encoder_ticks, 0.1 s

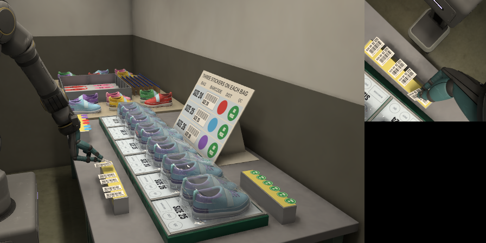R joints -47 15 7 128 -43 32 -86, 354 236 60, 86 -6 -50, -50 3 -87, 0, tips 13 35 105, 14 43 106, 5 38 54. Torso joints 538. Base. Camera 217 -812 505, 35 89 -30, 93 -36 1
1514,2220,2132,3500,1558,2413,1068,0,13,35,105,14,43,106,5,38,54,538,0,0,2048

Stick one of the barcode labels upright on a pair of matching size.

1538,2255,2126,3395,1656,2524,1105,0,13,33,105,14,44,105,5,37,55,538,0,0,2048
